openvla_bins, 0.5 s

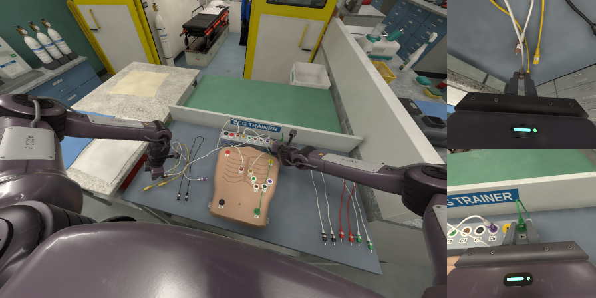R 309 -33 801, 21 -30 93, 97 20 -15, 21. L -339 134 725, -40 64 65, 41 76 -50, 12. Base. Camera 719, 0 -60 -80

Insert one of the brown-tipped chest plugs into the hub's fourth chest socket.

125 135 100 104 122 135 50 187 82 93 162 138 91 0 128 128 128
